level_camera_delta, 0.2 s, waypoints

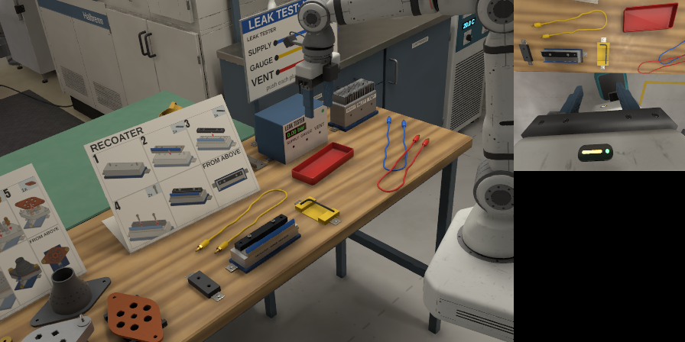R 91 585 1227, -2 100 1, 67 1 74, 62. Base. Camera 920, -5 52 85, 100 9 0

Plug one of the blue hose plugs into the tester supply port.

R525523547502511501468 B500500500
